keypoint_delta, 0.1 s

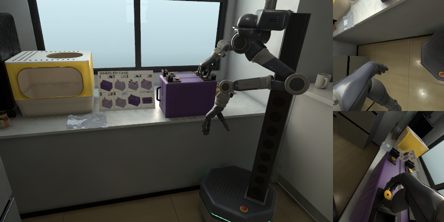R 280 431 1556, 1 100 0, -100 1 -7, 18, tips 13 31 124, 24 64 125, 5 65 124, -10 42 56, -22 42 51. L 284 579 1050, 25 86 -44, 80 -44 -41, 96, tips 15 12 123, 21 -106 124, 4 -106 125, -13 -107 122, -28 -104 102. Base. Camera 1392, 1 41 91, 100 -3 0

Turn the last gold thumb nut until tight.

R500500499484501492514501510t504520493i499492498m500491496r500500500l500500500 L500500500
